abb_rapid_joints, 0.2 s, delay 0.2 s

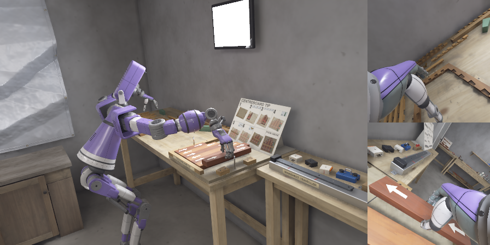R joints 128 85 -87 66 52 -85 70, 412 -724 84, 0 0 -100, 0 -100 0, 42, tips 15 18 125, 21 74 125, 4 75 125, -12 75 122. L joints 137 90 -81 126 82 -80 37, 438 342 152, 0 0 -100, -100 0 0, 96, tips 15 12 123, 21 -106 124, 4 -106 125, -13 -107 122. Torso joints 350. Base. Camera -442 -1888 703, 45 85 -28, 87 -49 -10
T_ROB_R: MoveAbsJ [127.6,85.1,-87.0,66.5,52.4,-85.4,70.0], vmax, fine, tool0;
T_ROB_R: g_MoveTo 41.5;
T_ROB_R: Set_thumb [14.6,18.2,124.6];
T_ROB_R: Set_index [21.0,74.4,125.5];
T_ROB_R: Set_middle [4.0,75.0,125.2];
T_ROB_R: Set_ring [-12.1,75.1,121.6];
T_ROB_L: MoveAbsJ [136.7,90.1,-80.8,126.3,82.3,-79.5,37.0], vmax, fine, tool0;
T_ROB_L: g_MoveTo 96.0;
T_ROB_L: Set_thumb [15.1,12.0,123.1];
T_ROB_L: Set_index [21.1,-105.7,124.2];
T_ROB_L: Set_middle [4.0,-106.2,125.3];
T_ROB_L: Set_ring [-12.5,-106.9,121.6];
Set_torso [350.4];
Set_base [0.0,0.0,0.0];

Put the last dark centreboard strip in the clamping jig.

T_ROB_R: MoveAbsJ [127.0,85.3,-87.1,66.9,52.6,-85.0,70.5], vmax, fine, tool0;
T_ROB_R: g_MoveTo 26.4;
T_ROB_R: Set_thumb [14.6,43.4,118.5];
T_ROB_R: Set_index [20.6,60.5,122.5];
T_ROB_R: Set_middle [4.3,68.0,123.2];
T_ROB_R: Set_ring [-12.5,71.1,121.0];
Set_base [0.0,0.1,0.0];
